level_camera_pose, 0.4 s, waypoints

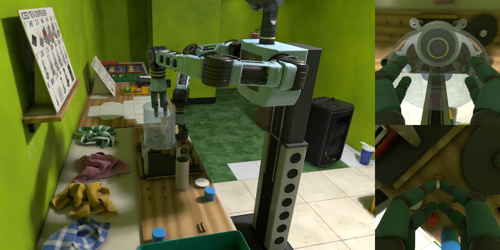R -49 635 1279, -10 98 -19, -89 0 46, 3, tips 18 -9 132, 19 10 132, -19 9 131, -19 -8 131. L -110 409 1100, 1 100 0, -22 0 98, 89, tips 18 54 133, 19 -52 133, -19 -52 132, -19 54 132. Base. Camera 1484, 1 40 92, 100 -2 0
R488659570490598481411500546003t500500500i500500500m500500500r500500500 L473602525501600500478500598089t500500500i500500500m500500500r500500500 B500500500

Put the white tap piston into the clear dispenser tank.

R488658570490598481411500546000t500504498i500493497m500495498r500505498 L472602525501600500478500598112t501535484i500454475m500454475r500544475
